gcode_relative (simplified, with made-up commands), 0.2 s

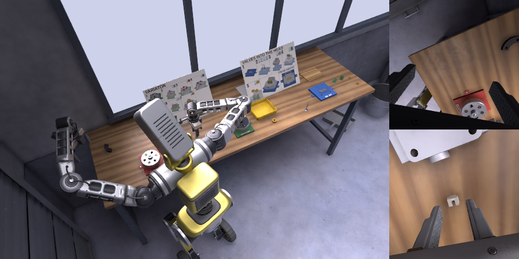R 315 -291 47, -1 0 -100, 97 -23 0, 36. L 471 308 286, 0 0 -100, 61 -80 0, 110. Base. Camera -576 327 1371, 53 -36 -77, -65 -75 -9

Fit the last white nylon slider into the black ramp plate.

T1 G91 G1 X-0.3 Y1.1 Z-4.2
